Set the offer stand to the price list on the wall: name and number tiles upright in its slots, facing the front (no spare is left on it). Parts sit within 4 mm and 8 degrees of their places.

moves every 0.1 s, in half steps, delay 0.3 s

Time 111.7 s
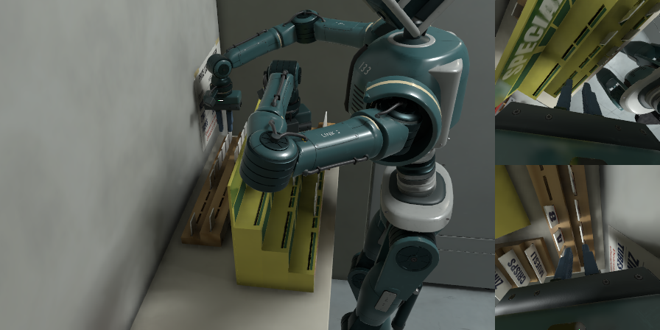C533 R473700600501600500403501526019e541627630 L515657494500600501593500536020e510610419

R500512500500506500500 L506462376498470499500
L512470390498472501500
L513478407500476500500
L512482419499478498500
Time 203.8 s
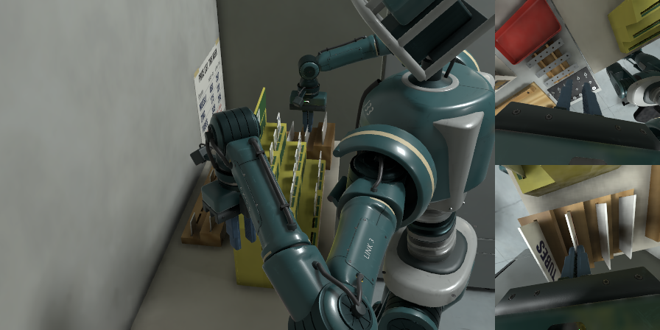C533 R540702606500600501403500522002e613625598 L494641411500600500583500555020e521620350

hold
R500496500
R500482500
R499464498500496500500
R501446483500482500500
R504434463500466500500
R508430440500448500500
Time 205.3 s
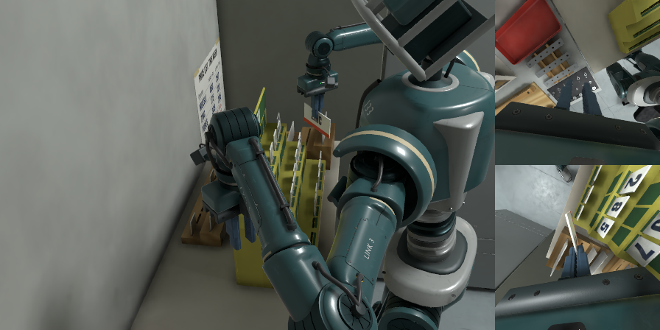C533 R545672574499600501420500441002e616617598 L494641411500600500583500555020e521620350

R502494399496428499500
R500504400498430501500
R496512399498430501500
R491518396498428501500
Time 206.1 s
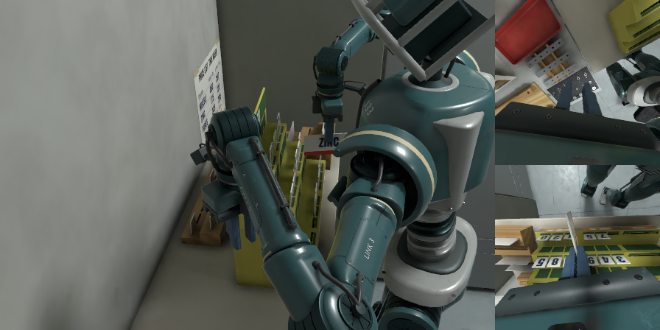C533 R545670528500600500516500401002e579612593 L494641411500600500583500555020e521620350

R459548387497432503500e391526411
R460550389497432503500 Le500500500
R459550395497430503500
R463552409495434504500
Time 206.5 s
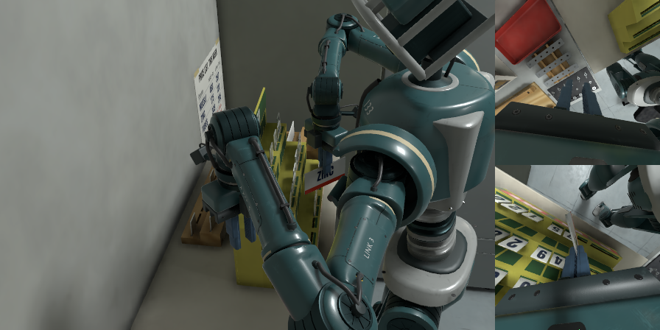C533 R538678503500600498564499424002e552616575 L494642411500600500583500555020e521621350

R470554425497442503500
R480548454497460503500
R488538481499476502500
R494524493499488502500
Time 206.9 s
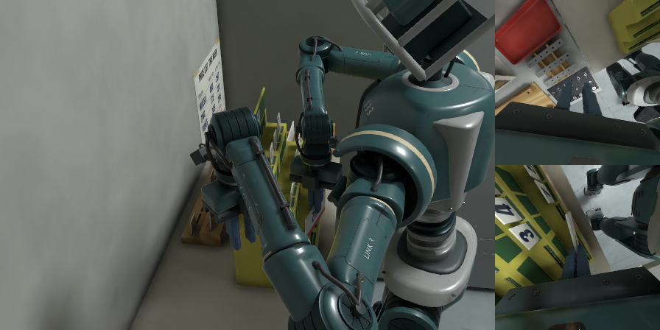C533 R531690481500600496594499465002e538624555 L494641411500600500583500555020e521620350

R498512499
hold
R498502501
hold
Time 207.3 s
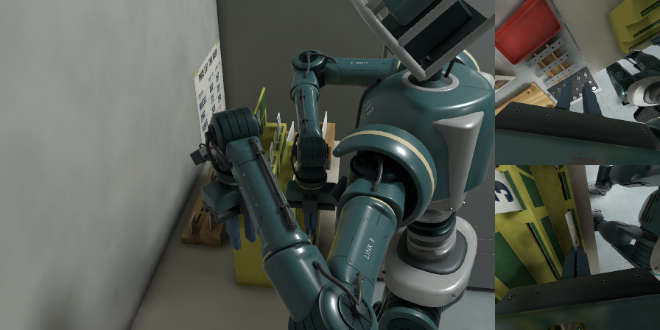C533 R529697476499600495598500482002e536627552 L494641411500600500583500555020e521620350

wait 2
R500502500
R501506502
R501510502
R501510504499500502500
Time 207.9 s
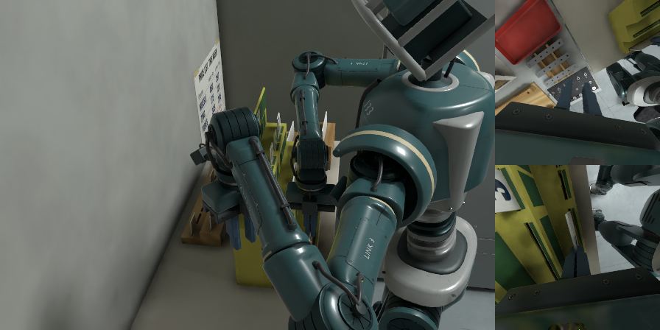C533 R529697476499600495598500481002e536627552 L494641411500600500583500555020e521620350

R501506504
R501506504500500500500
R500508500504500499500
R499510498
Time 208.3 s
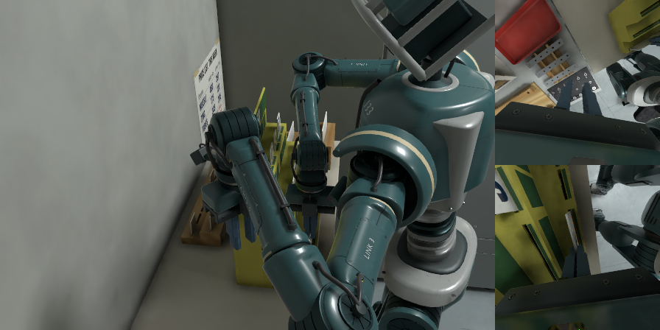C533 R529699476498600495598501481002e537628553 L494641411500600500583500555020e521620350

R499510498504500499500
R499510498506500498500
R499510498506500498500
R499510498
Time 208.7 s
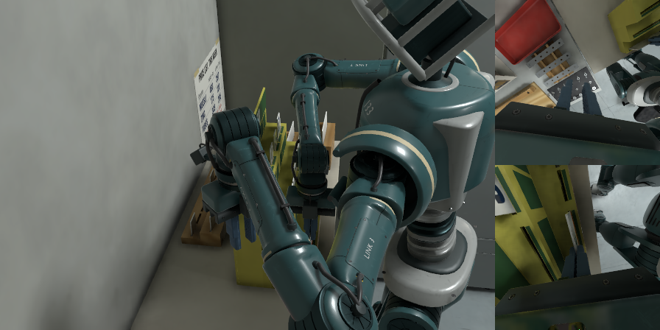C533 R529701476498600496598501481002e536629552 L494641411500600500583500555020e521620350

R500510500
R500510500
hold
R500500500
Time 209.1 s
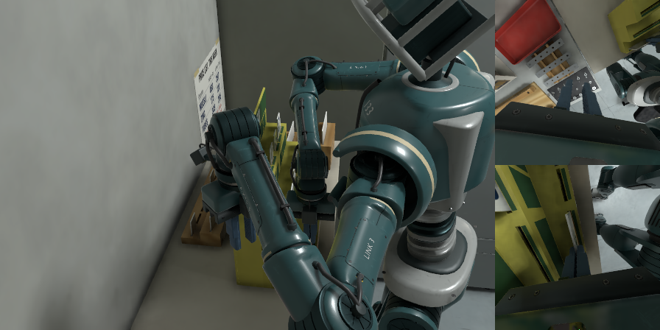C533 R529703476500600500598500481002e536630550 L494641411500600500583500555020e521620350

hold
hold
hold
hold
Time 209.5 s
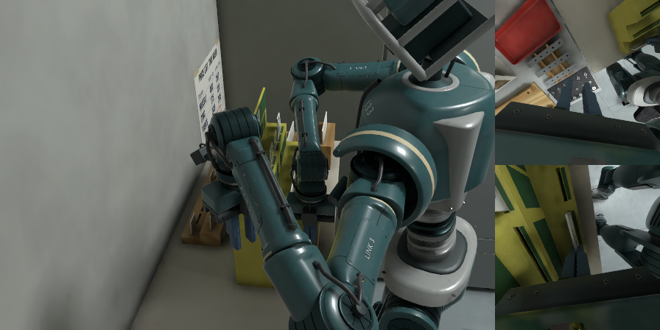C533 R529704476500600500598500481002e535630550 L494641411500600500583500555020e521620350

hold
R500500500500500500518
hold
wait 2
R500492500
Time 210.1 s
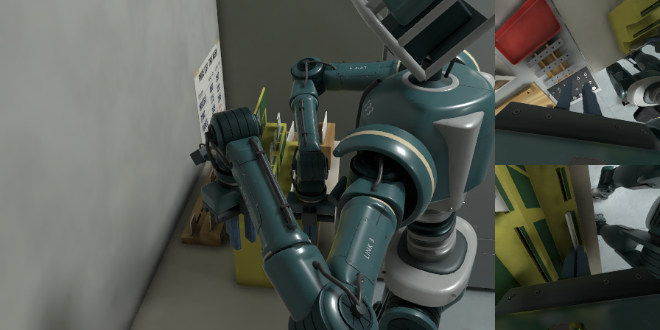C533 R529704476500600500598500482011e535630550 L494641411500600500583500555020e521620350

R500472500500502500500
R503454510500512500500
R510454535500536500500
R518464561500558500500
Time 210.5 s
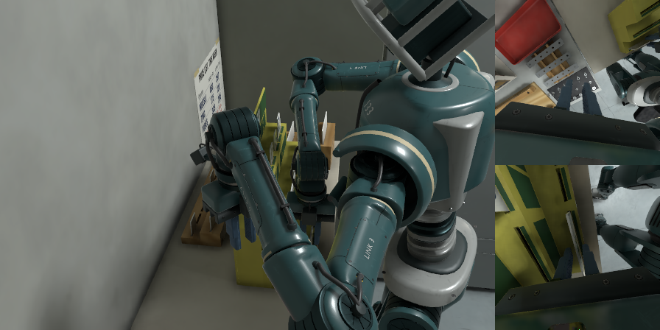C533 R529702476500600500598500481020e535629550 L494641411500600500583500555020e521620350

R519476582502570499500
R520482592501572498500
R521486600499572498500
R522488606500574500500
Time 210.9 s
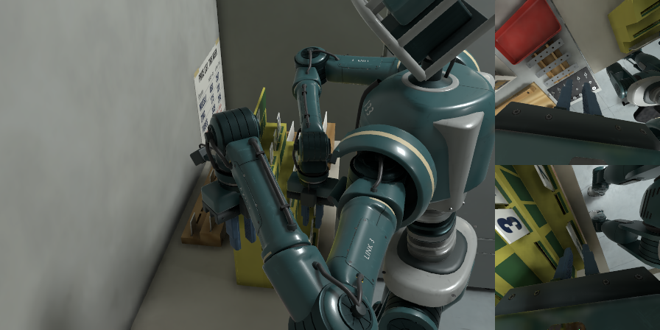C533 R531693486499600500587501451020e542625563 L494641411500600500583500555020e521620350

R523492608502574499500e593488585
R523492610501574498500e606484578
R523492610501574498500
R522492612501574498500
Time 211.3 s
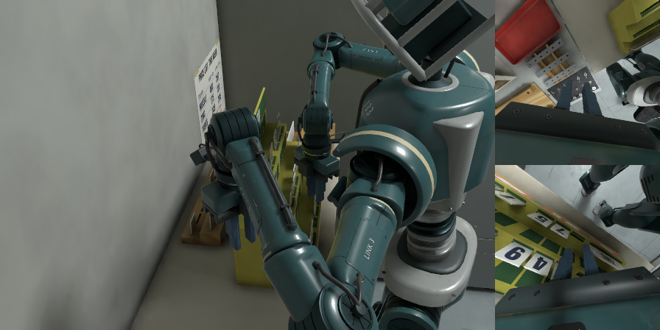C533 R536690509499600499547500412020e560623583 L494641411500600500583500555020e521620350

R521492610502572499500
R522494612502572499500
R522494612502572499500
R520492613500572500500
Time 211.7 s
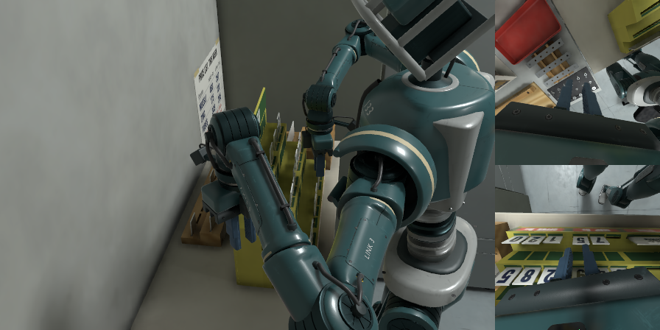C533 R540688534500600500492500400020e587621596 L494641411500600500583500555020e521620350

R520492611500574500500e596494499
R520494611502574499500
R521496610502572499500
R520496607502572499500
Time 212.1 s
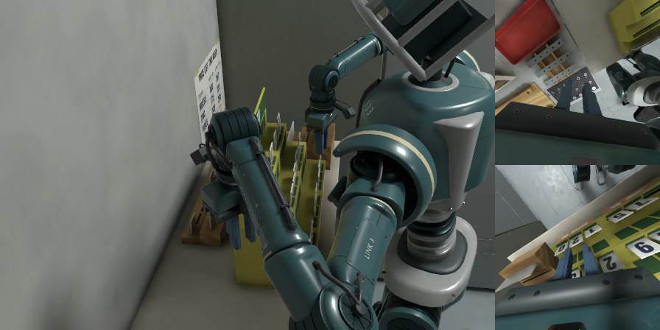C533 R545687559500600499440499420020e612621599 L494641411500600500583500555020e521620350

R520498605501574498500
R518502599502572499500
R517510587500570500500
R514516571500562500500
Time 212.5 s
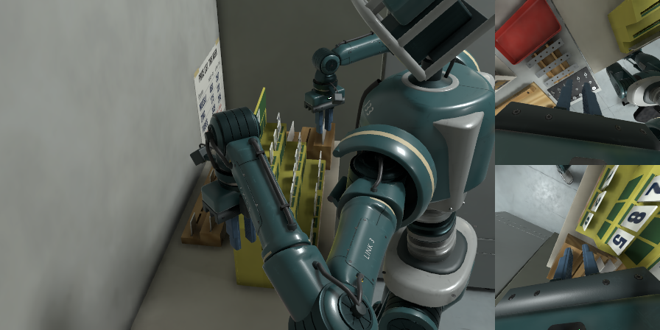C533 R550686583500600500406500465020e625622597 L494641411500600500583500555020e521620350

R509522545502544499500
R505522524502526499500
R500516508502512499500
R499506502500504500500
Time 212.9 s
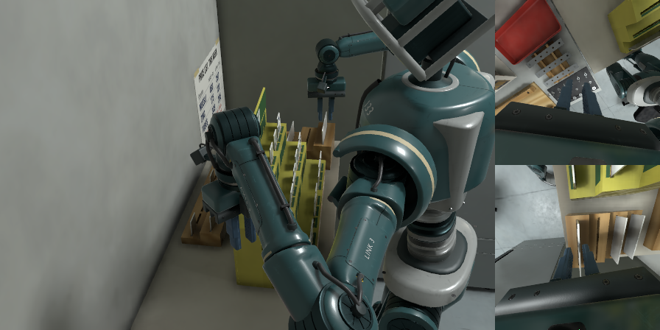C533 R553688601500600499401500514020e628623596 L494641411500600500583500555020e521620350

R501502502500502500500
hold
hold
R500512500
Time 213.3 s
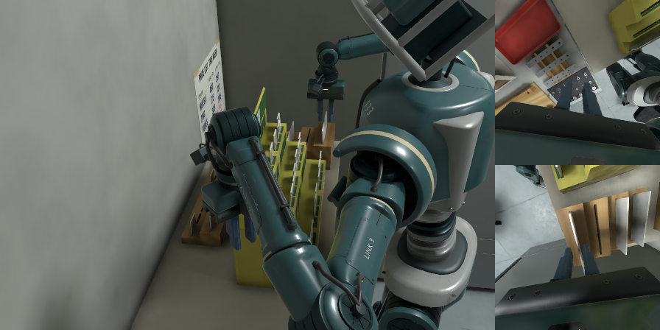C533 R553691603500600500403500523020e628623596 L494641411500600500583500555020e521620350

R501522502502500499500
R501522502
R500516500
R498510501
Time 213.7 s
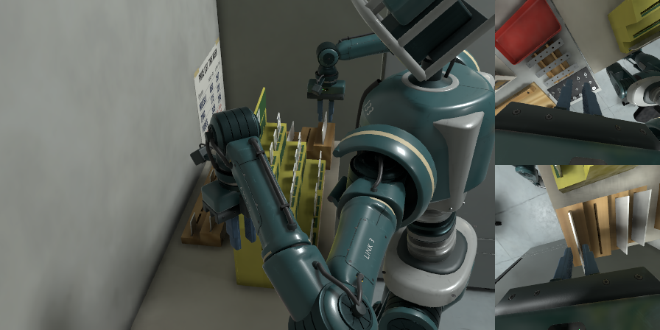C533 R554693603500600500403500523020e628624596 L494641411500600500583500555020e521620350

R498506501501500502480
hold
hold
hold
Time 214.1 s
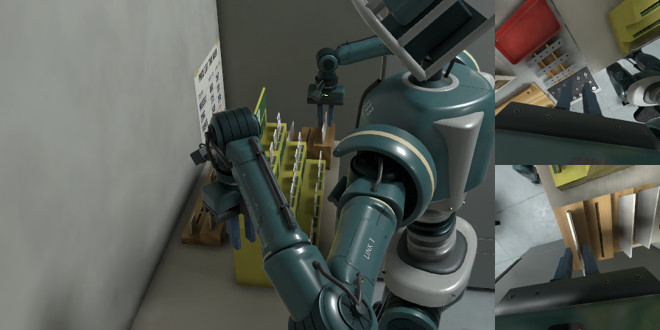C533 R553696603500600501403500523020e627624596 L494641411500600500583500555020e521620350

R500500500
hold
R500496500
R500482500
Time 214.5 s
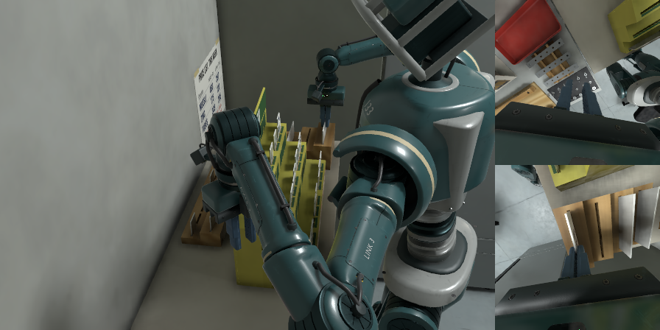C533 R554696603500600501403500523002e627624596 L494641411500600500583500555020e521620350

R499464496500496500500e502488501
R495448483500482500500e502486501
R492438465499464498500e498488499
R484438438499448498500e488488501
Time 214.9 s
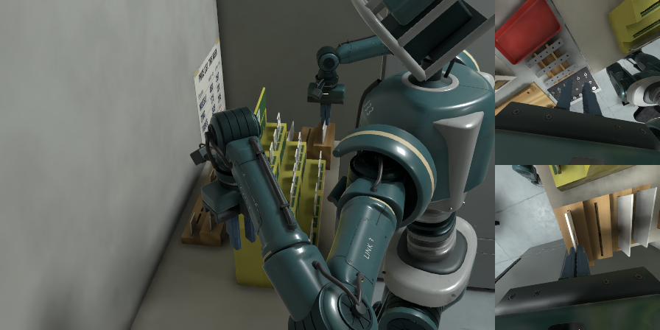C533 R554692603500600501402499522002e628623596 L494641411500600500583500555020e521620350

R477440413500436500500e476484505
R474444397500430500500
R472450389498428499500
R471456386498430499500
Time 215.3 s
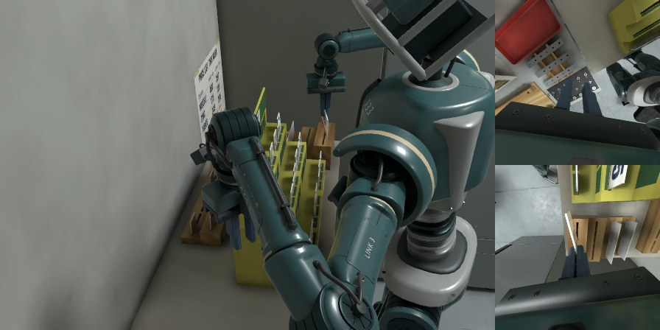C533 R550679590500600502401500485002e626620596 L494641411500600500583500555020e521620350

R471462386498430499500
R470472388498428499500e411476503
R469482392498430501500e407472496
R469490392498430501500
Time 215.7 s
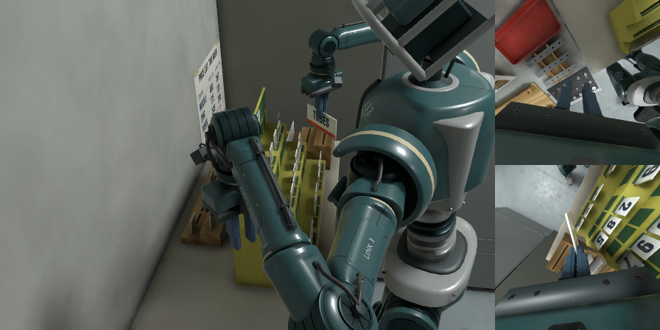C533 R544668565500600501424501435002e612616598 L494641411500600500583500555020e521620350

R469494394498430501500
R467496393498430501500
R467500393496430501500
R465502394496430501500
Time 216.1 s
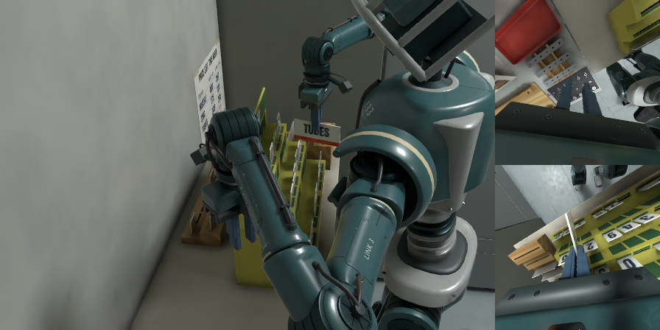C533 R538666541500600501468501405002e589611596 L494641411500600500583500555020e521621350

R465504394496430501500e395492441
R463506392497430503500
R461510395497432503500
R459518393497432503500
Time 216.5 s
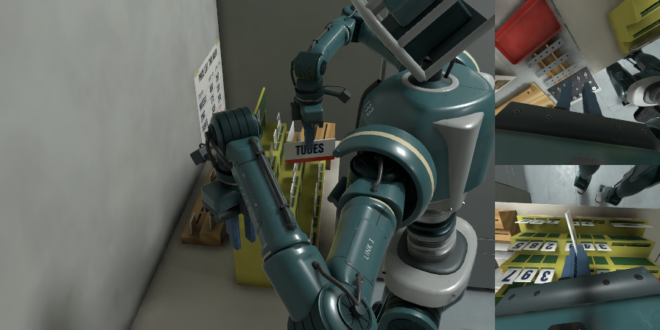C533 R530666516500600499522499403002e565609585 L494641411500600500583500555020e521620350

R455526394497430503500
R455536403497430503500
R458540419497430505500e452522428
R468538447497434505500
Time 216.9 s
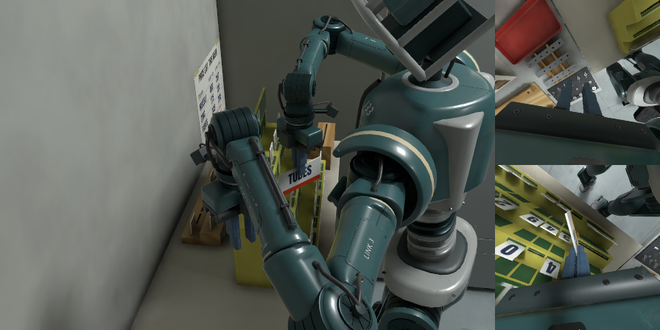C533 R522670492500600497569498428002e545612566 L494641411500600500583500555020e521620350

R477534471497440505500
R487530489499458502500
R493528498499478502500
R498518501501490502500
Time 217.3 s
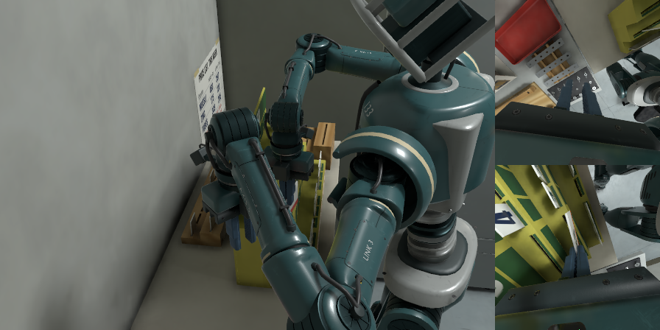C533 R515678479499600496596499471002e537618554 L494641411500600500583500555020e521621350

R500508500500496500500
hold
hold
hold
